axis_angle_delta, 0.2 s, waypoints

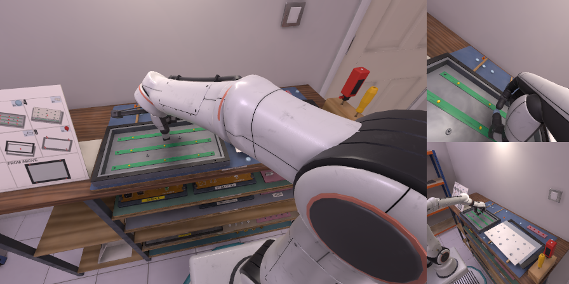R 564 209 56, 6 0 -100, 100 -1 6, 2, tips 25 50 155, 26 82 157, 9 64 89, -14 61 80, -31 59 72. Base. Head -11 46. Camera 20 141 538, 68 -14 -72, -20 -98 0

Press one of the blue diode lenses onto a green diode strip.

position: -2.8 0.4 -1.1; rotation: -0.08 0.99 0.11 0.9; gripper: 0.0; thumb: 0.1 0.6 -0.3; index: 0.1 -0.5 -0.3; middle: 0.0 -0.1 0.1; ring: 0.0 0.0 0.0; little: 0.1 0.0 0.0
base: 0.0 0.0 0.0
